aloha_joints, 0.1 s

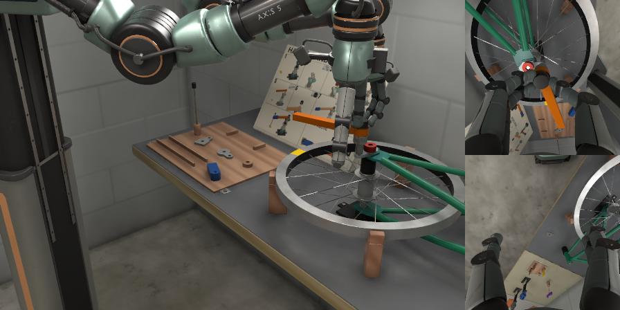R joints 47 -13 68 -9 -115 -85, 619 -137 1159, 0 0 -100, 0 100 0, 126, tips 0 -75 146, 12 74 147, -12 74 147. L joints 41 -5 61 -4 -102 46, 620 192 1059, 0 0 -100, -73 -69 0, 19, tips 0 18 145, 12 -18 146, -12 -18 146. Torso joints 930. Base. Camera 681 -831 1461, -29 85 -44, 95 32 -2
[0.716, -0.094, 1.064, -0.075, -1.782, 0.802, 0.15, 0.000, 0.018, 0.145, 0.012, -0.018, 0.146, -0.012, -0.018, 0.146, 0.817, -0.218, 1.190, -0.165, -2.013, -1.481, 1.00, 0.000, -0.075, 0.146, 0.012, 0.074, 0.147, -0.012, 0.074, 0.147, 0.930, 0.000, 0.000, 0.000]

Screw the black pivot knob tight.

[0.712, -0.094, 1.071, -0.076, -1.784, 0.311, 0.03, 0.000, 0.008, 0.142, 0.012, -0.009, 0.143, -0.012, -0.012, 0.144, 0.817, -0.218, 1.191, -0.165, -2.012, -1.481, 1.00, 0.000, -0.075, 0.146, 0.012, 0.074, 0.147, -0.012, 0.074, 0.147, 0.930, 0.000, 0.000, 0.000]
